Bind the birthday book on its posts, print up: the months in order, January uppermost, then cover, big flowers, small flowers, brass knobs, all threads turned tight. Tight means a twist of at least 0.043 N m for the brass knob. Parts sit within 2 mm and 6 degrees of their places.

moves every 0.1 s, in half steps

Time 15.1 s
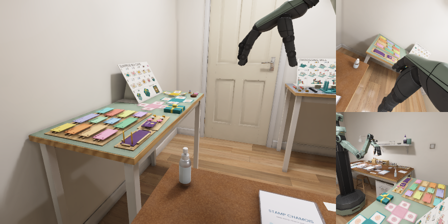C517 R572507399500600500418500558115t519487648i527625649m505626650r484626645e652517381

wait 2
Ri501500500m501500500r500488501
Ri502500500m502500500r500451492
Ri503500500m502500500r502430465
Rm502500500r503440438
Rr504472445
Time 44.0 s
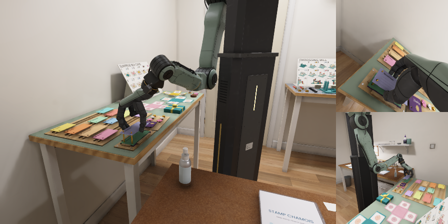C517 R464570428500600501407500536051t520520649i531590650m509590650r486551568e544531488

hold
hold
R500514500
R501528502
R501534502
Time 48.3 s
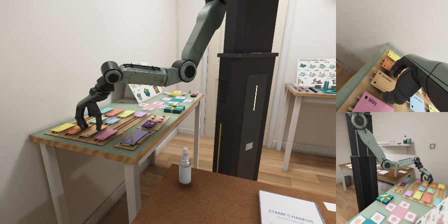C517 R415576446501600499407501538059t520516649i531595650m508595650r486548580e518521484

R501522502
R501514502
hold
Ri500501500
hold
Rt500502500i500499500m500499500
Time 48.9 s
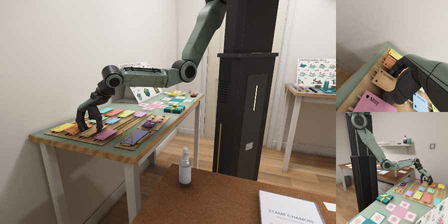C517 R415580446500600499407500538059t520516649i531595650m508595649r486548580e518522484

Rt500505500i500495500m500495500
hold
Rt500505500i500495500
Rt499500500i500495500m500501500
Rt500502500i500499500m500499500
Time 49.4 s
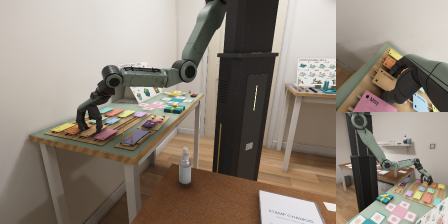C517 R415580446500600499407500538054t520518649i531591650m508591650r486548580e518522484

Rt500506499i499498500m500498500r500500498
Rt500511498i499496499m500495499r500500496
R502502499
R502484499t501510499i499494499m500494499r500500496
R504462499r500500497
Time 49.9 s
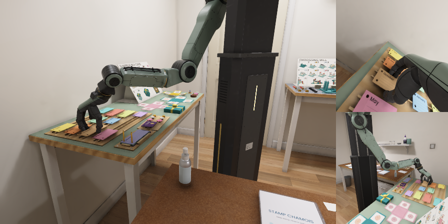C517 R415578446500600499407501538052t520520648i531591650m509591649r487548575e518522484

R515444494r500500497
R534440489r500501497
R560454478
R585474469t500511499r500501497
R597486465
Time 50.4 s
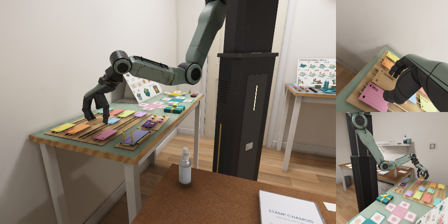C517 R427566441500600499407500538051t520520649i530590650m509590650r486549571e525525484

R601492463i500495500r500501497
R601494463
R601494463
R596494463501498497500m499495499r500501499
R588498466
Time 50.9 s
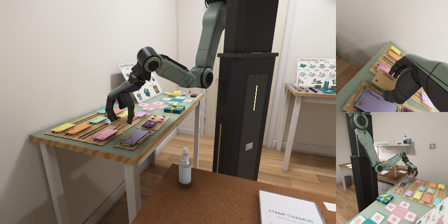C517 R452563433500600499407500538051t520520649i531590650m509591650r486550568e540530486

R562512477
R532524490
R512518497
hold
hold
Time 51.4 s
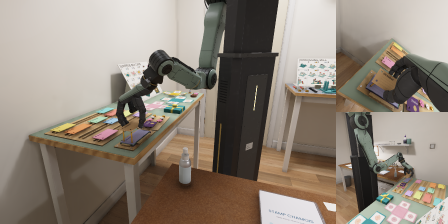C517 R464566428501600499407501537051t520520649i531590650m508591650r486551567e544531487

R500500500
hold
R503502501501500502500
R504506499
R504510499501500502500
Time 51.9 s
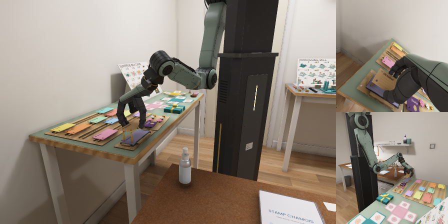C517 R464567428500600500407500537051t520520649i531590650m508591650r486551567e544531488

R502512499
R500514500
R500514500
R500508500
R500502500
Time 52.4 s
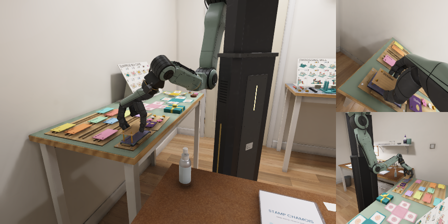C517 R464570428500600500407500537051t520520649i531590650m508591650r486551567e545531488

hold
hold
R500514500
R500528500
R500532500
R500528500
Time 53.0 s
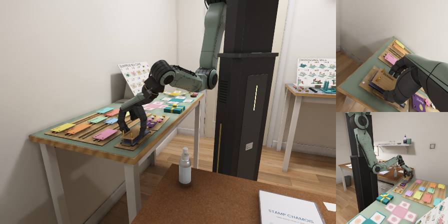C517 R464575428500600500407500537051t520520649i531590650m508591650r486551567e545532489

R500518500
hold
hold
hold
Rt500505500i500497500m500497500
Rt501500500i500499500m500499500
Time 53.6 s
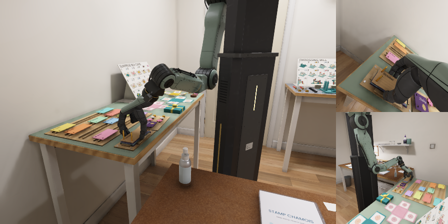C517 R464578428500600500407500537052t520520649i531591650m508591650r486551567e545532489

Rt500499500i500501500m500501500
hold
Rt499500500i500502500m500502500
Rt500499500
Rt500497500i500503500m500503500
Rt500498500i500503500r500499502
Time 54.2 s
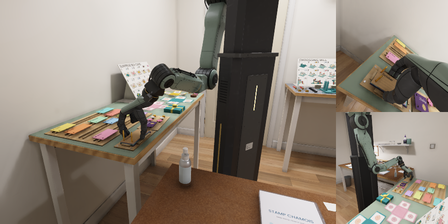C517 R464578428500600500407500537057t520517649i531593650m508593650r486551567e545532489

Rt500499500r500499506
Rt500501500r500497508
R500490500r500498508
R500470500r500499506
R499450503r500500504
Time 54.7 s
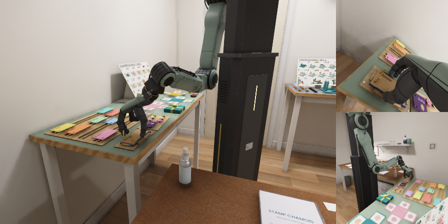C517 R464576428500600500407500537059t520517649i531595650m508595650r487548577e545532489

R497438507
R486444529
R468464560
R458484584
R453496595
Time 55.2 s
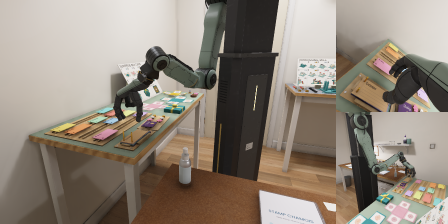C517 R458563440500600500407500537059t520517649i531595650m508595650r486548579e544532492

R450502597
R450504597
R453504598
R453504598500502500500
R451504599
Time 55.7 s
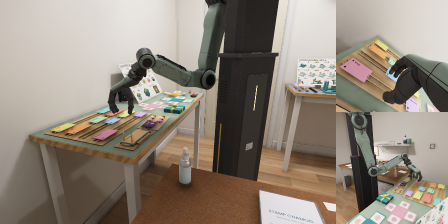C517 R444564467501600499407501537059t520517649i531595650m508595650r486548579e545533501

R450504597
R450504597
R452504596
R452504596
R450504597
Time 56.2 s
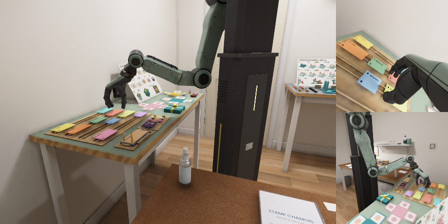C517 R430565494501600499407501538059t520517649i531595650m508595650r486548579e540533505

R453510590
R459522581
R470534559
R486540529
R496532508
